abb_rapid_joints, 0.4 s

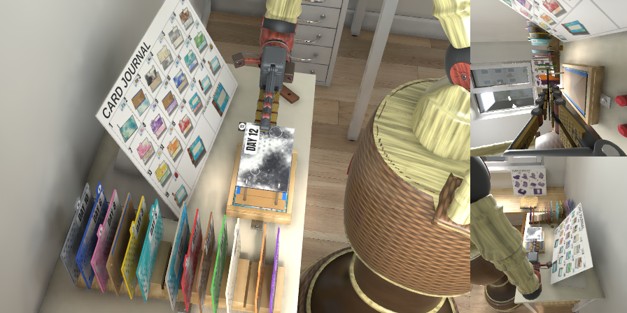R joints 20 39 33 101 52 85 96, 384 103 911, -30 94 -16, 4 -15 -99, 2. Torso joints 224. Camera 99 953 1876, 24 -59 -77, -90 -43 5
MoveAbsJ [19.9,38.5,33.0,100.8,51.7,85.5,96.3], vmax, fine, tool0;
g_MoveTo 2.0;
Set_torso [224.1];

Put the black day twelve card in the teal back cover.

MoveAbsJ [19.9,39.9,33.3,99.8,51.8,85.0,95.8], vmax, fine, tool0;
g_MoveTo 0.0;
